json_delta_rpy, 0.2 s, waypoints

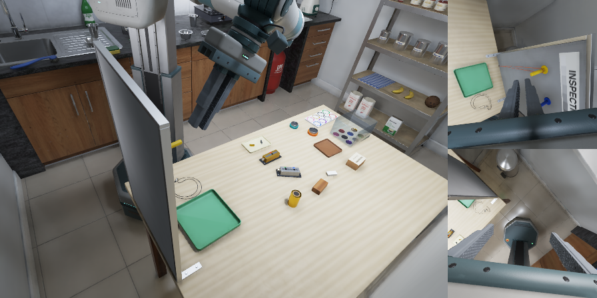R 520 52 650, 0 0 -100, 0 -100 0, 128. L 645 554 483, 43 -32 -85, 67 -52 53, 13. Camera 1044 713 796, -72 -18 -67, -31 95 7

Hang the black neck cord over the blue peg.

{"right": {"position": {"x": 0.5, "y": -0.3, "z": -0.2}, "rotation": {"roll": 0.0, "pitch": -0.1, "yaw": 0.0}}, "left": {"position": {"x": -44.4, "y": 9.7, "z": -36.7}, "rotation": {"roll": 4.2, "pitch": 4.7, "yaw": -1.4}}}
